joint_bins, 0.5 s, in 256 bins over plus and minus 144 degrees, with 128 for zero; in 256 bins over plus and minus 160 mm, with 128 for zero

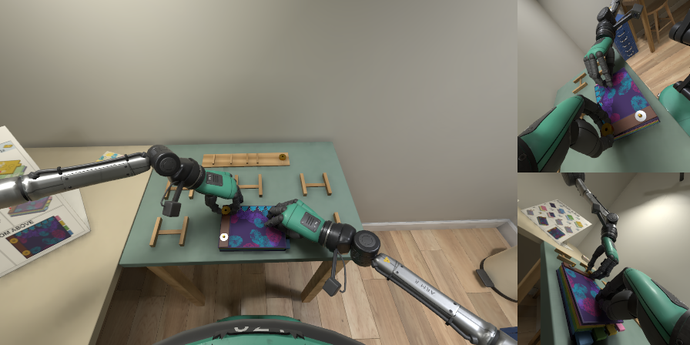R joints -6 43 -33 111 -65 18 89, 361 -34 37, 35 55 -76, 39 65 65, 0, tips 14 49 122, 23 53 127, 4 51 126, -13 47 122, -27 49 109. L joints 64 53 -88 106 89 -43 -37, 398 87 47, 1 1 -100, -15 99 1, 16, tips 16 -29 124, 24 -61 126, 6 -58 125, -10 -40 59, -21 -40 53. Torso joints 333. Base. Head 0 48. Camera 96 0 565, 64 0 -77, 0 -100 0

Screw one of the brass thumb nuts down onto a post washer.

128 128 128 128 128 128 128 0 128 128 128 128 128 128 128 128 128 128 128 128 128 128 128 131 112 129 107 141 97 78 2 128 128 128 128 128 128 128 127 128 127 127 127 128 127 127 129 128 128 128 128 128
